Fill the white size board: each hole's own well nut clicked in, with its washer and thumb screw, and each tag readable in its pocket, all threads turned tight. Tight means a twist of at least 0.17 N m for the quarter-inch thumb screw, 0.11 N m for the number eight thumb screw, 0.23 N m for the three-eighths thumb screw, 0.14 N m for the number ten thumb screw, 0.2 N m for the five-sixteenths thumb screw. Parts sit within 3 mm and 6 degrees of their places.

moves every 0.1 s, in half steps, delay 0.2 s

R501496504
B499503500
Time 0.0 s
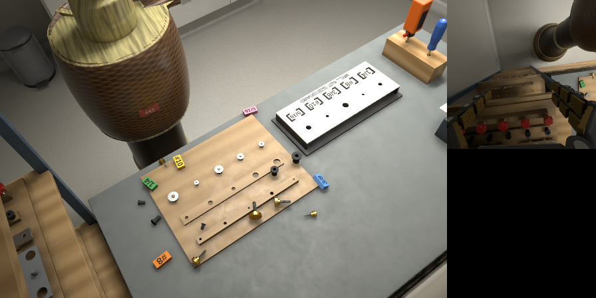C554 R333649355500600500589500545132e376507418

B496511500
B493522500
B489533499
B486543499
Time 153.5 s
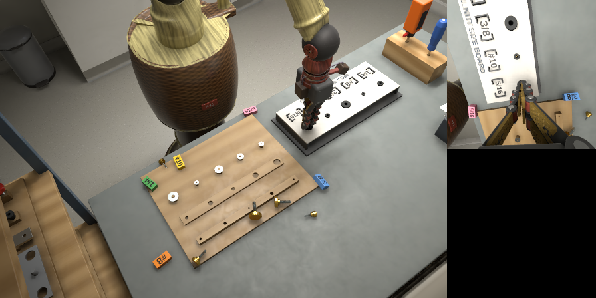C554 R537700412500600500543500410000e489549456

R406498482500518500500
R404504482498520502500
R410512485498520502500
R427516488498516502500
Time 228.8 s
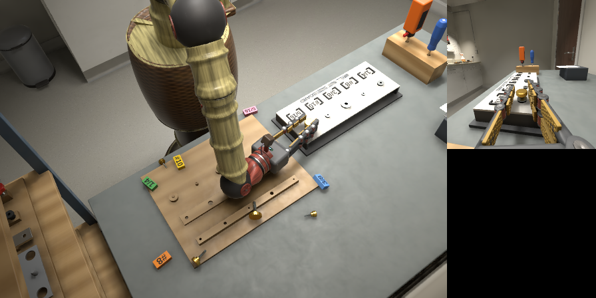C554 R537702410574503567567500426035e473603402

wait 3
R498492502
R498486502
R498480502
R498476500500498500492
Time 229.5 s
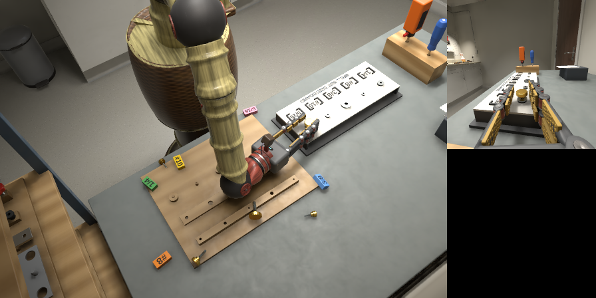C554 R537702410574503567567500426035e473602402

R499474496498500502500
R499474492497500505500
R500478486496500511500
R498482478495500517500
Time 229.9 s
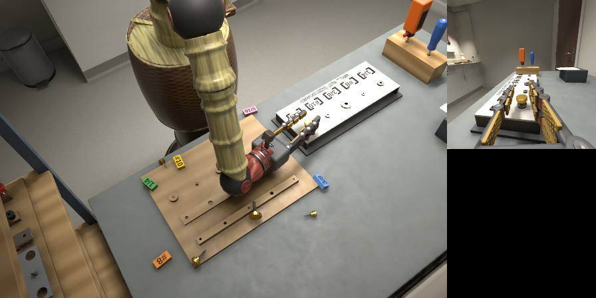C554 R537698410574504567567500426035e473599403

R499490468490502524500
R499496460487502529500
R498500454485502533500
R500504451484504535500
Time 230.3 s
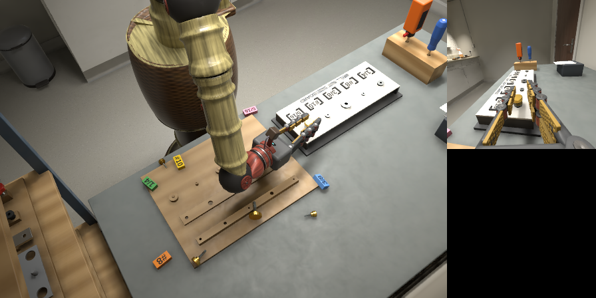C554 R537695404573518566566505425027e472591405

R499504449482506538500
R499506449482506538500
R497506450482506538500
R497508448482508538500
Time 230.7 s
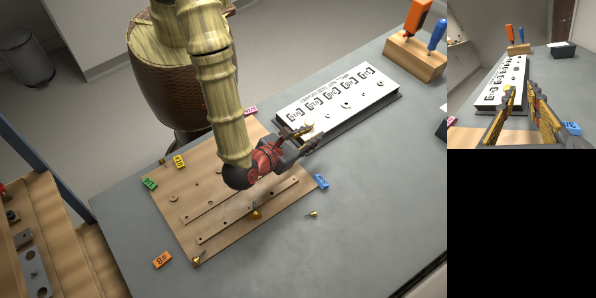C554 R537697394568542561562513422027e472582409

R497508448482508538500
R499508447482508536500
R499508447480510536500
R497508448480510536500
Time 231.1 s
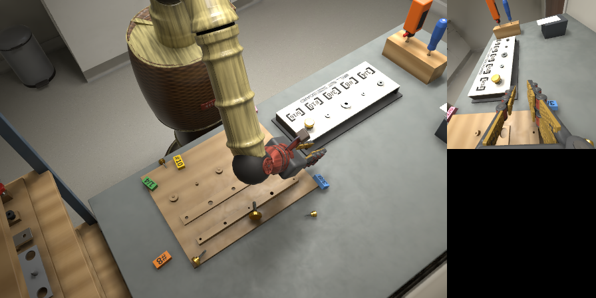C554 R537699383557565551554518418027e474575413

R497506450480510536500
R497508450479512534500
R497508448477512534500
R497508448477512534500
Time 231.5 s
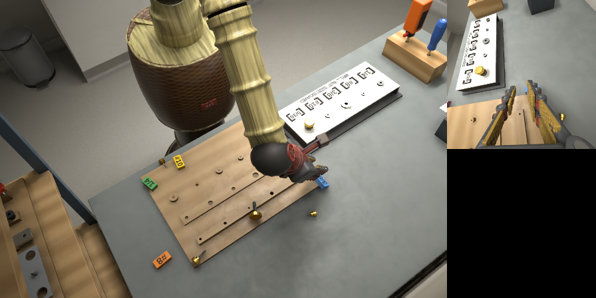C554 R537701373542583538543519412027e477571416

R497508448477512532500
R497508448477512532500
R495508450477512532500
R494508454477512530500
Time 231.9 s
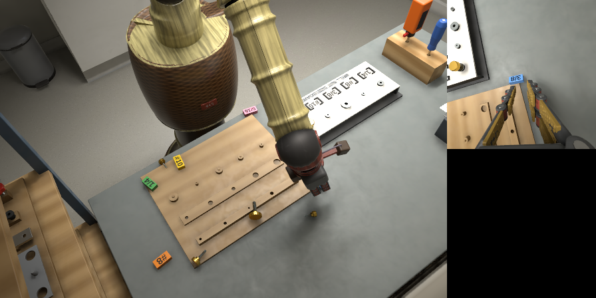C554 R537703361524595521532513406027e483570419

R495508458478512524500
R496512466481510521500
R496512474487506517500
R497512482490504512500
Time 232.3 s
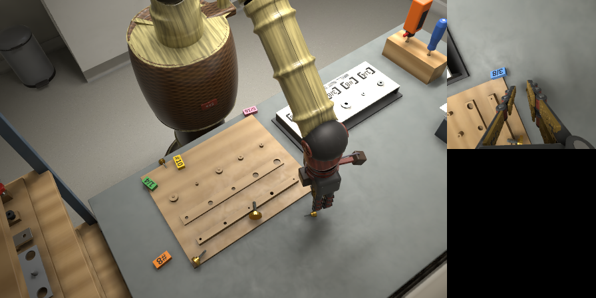C554 R537705352507600505522504402027e488572421

R495510493
R496508499
hold
hold
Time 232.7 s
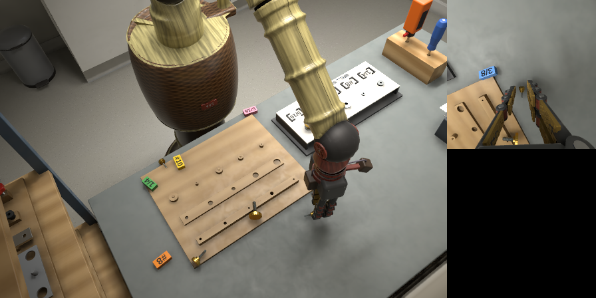C554 R537708348500600500519500402027e492574420

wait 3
R498502502
R498506500500502502500
R498512500
R498514500
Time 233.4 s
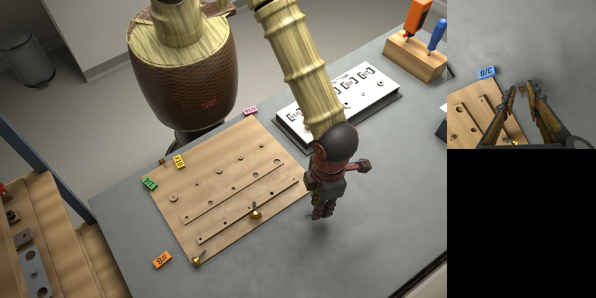C554 R537709348501600499519499402027e492575420

R496518503
R496516501
R496512501
R498508500
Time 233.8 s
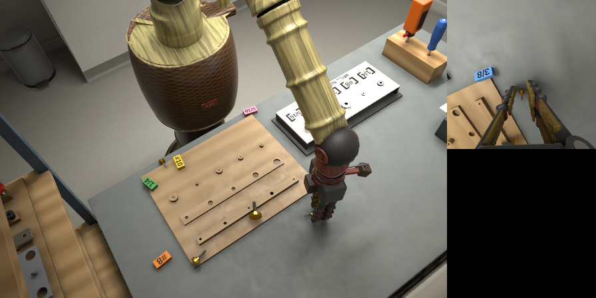C554 R537712348499600500518500402027e493577419

hold
hold
R496496501500500500473
hold
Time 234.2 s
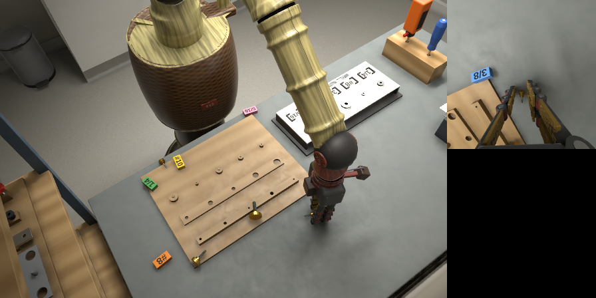C554 R537715348499600500518500402027e494579418

hold
hold
hold
R498496502
hold
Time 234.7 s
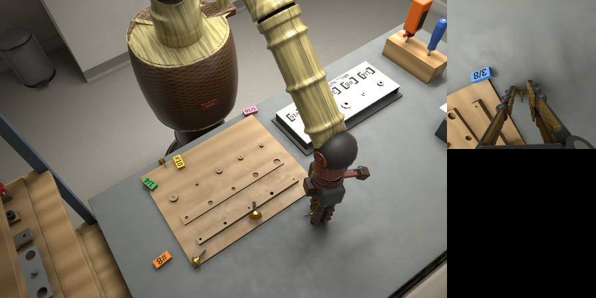C554 R537715348499600500518500402026e493579418

hold
hold
hold
hold
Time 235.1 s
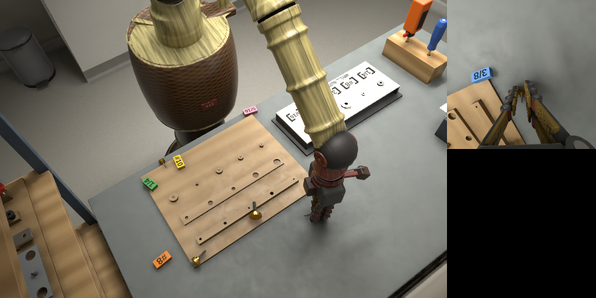C554 R537715348499600500518500402014e494579418

hold
R498492500
R498488500
R498480500
R496478503
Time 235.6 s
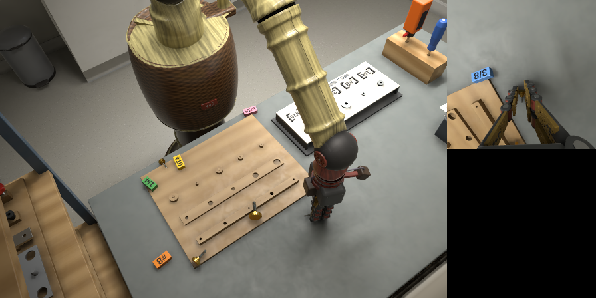C554 R537715348499600500518500402014e494579418

R499474506502498498500
R502472514506496497500
R510470525511494494500
R516472536515490493500
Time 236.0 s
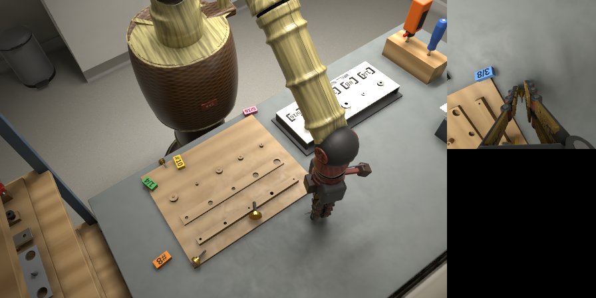C554 R537711349500600500519500402014e493577419

R525472549521484490500
R529472560526480487500
R534472569531478482500
R535474573533478480500
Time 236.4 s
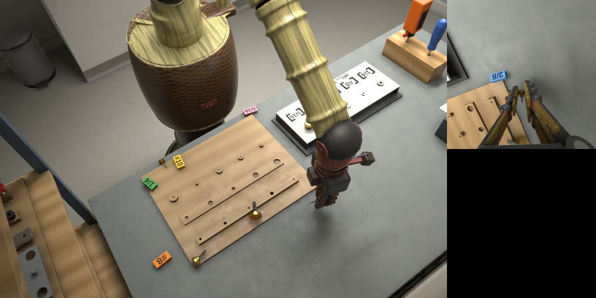C554 R541706355504599509526508404014e492574421

R537476575535476478500
R538478577535476478500
R540482578532478476500
R540484578532478474500
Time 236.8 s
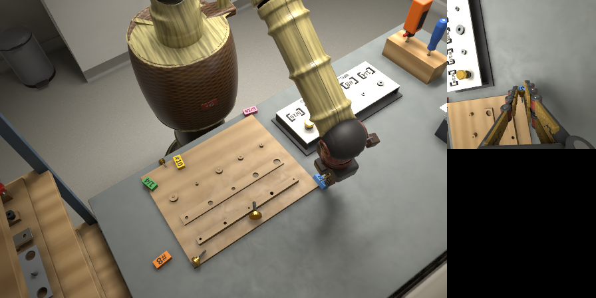C554 R548702369512594531542524413014e493575420

R538484577532478474500
R538486577532480472500
R538488577531482470500
R538488577531482468500
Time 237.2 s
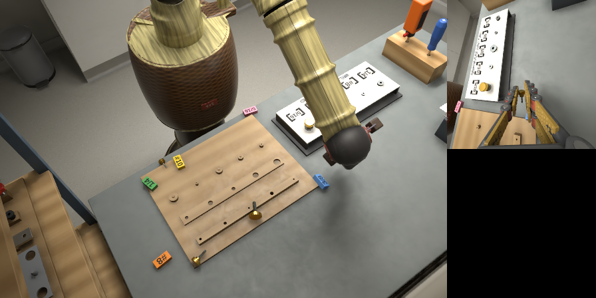C554 R556699385519583553560533427014e496579419

R538486577531482468500
R538486577529484469500
R536488577529486467500
R536488577529488467500
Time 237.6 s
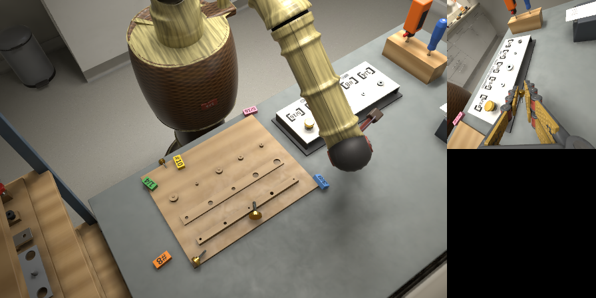C554 R564697400526565572575533443014e499585418

R538488577530490464500
R537488575528490465500
R538488577528492465500
R535486575528494465500
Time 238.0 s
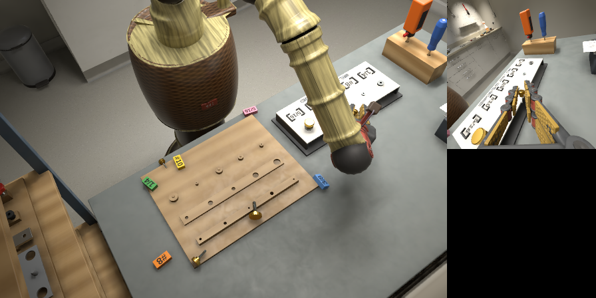C554 R572695415530544585586525456014e504592418

R532490570527496467500
R529494562523496470500
R523500551518498475500
R517506540515498479500
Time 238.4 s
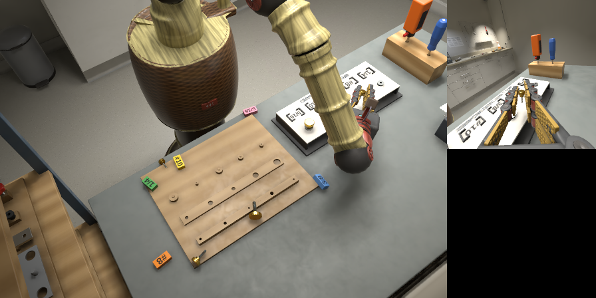C554 R580693430533519592593511464014e510601420

R509510527510500486500
R505512517507500493500
R501508506
R498506502
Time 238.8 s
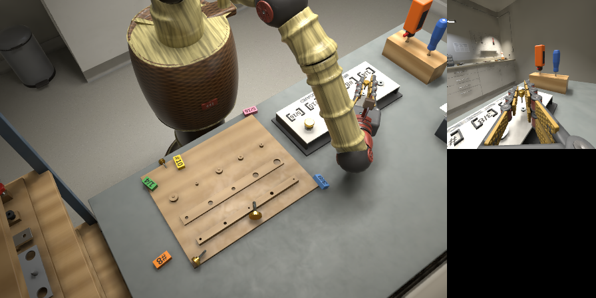C554 R584695438533505594594501467014e515609421

R496502501
hold
hold
hold
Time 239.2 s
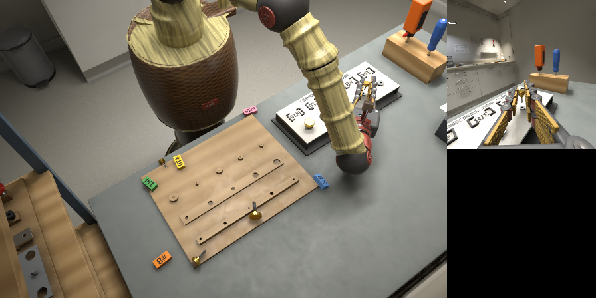C554 R584697439533503594594501467014e516611421

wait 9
R498500500500500498500
R498506500
R498510500500500498500
R498510500
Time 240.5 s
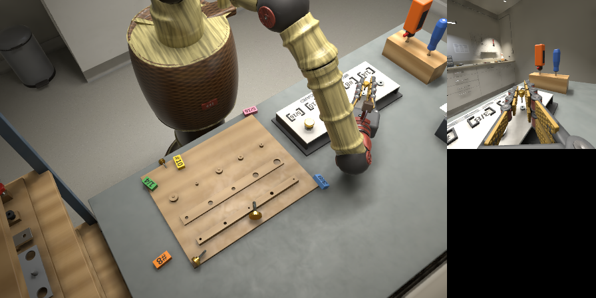C554 R584697439533503594594501467014e516612421

R496506501498500498500
R496504501
R496504501
R498508500
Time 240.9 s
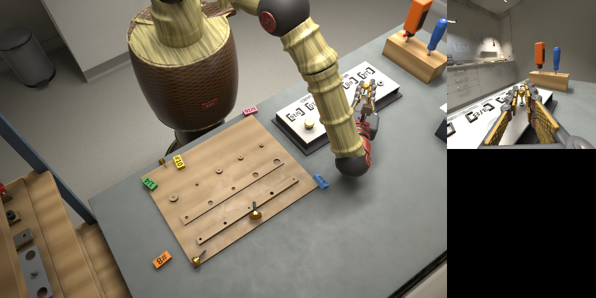C554 R584700439533503594594500467014e516614421

R498508500
R498506500
hold
hold
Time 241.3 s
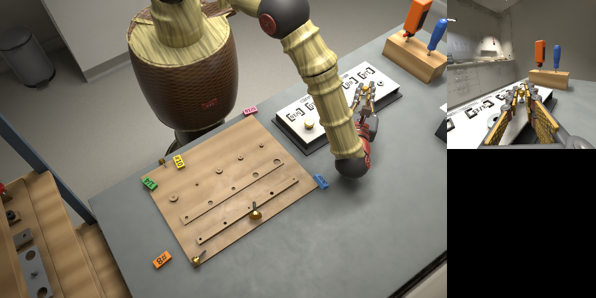C554 R584702439533503594594499467014e517616421

hold
R496496501500500500510
R496496501500500500509
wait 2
R498496502
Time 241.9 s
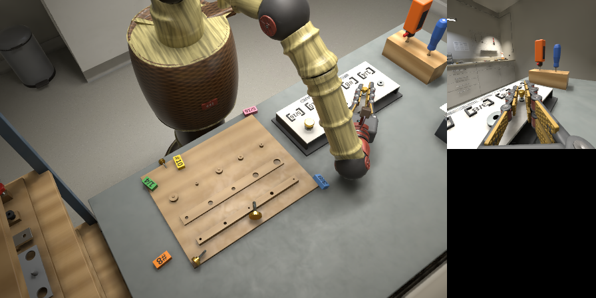C554 R584702439533503594594499467014e517616420

hold
hold
hold
hold
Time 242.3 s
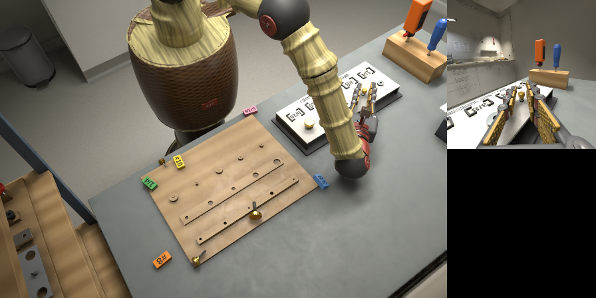C554 R584702439533503594594499467023e517616421

hold
R496492501
R496488501
R496480501
R496476501500500500504
R490472500498500498500
R479472497493500497500
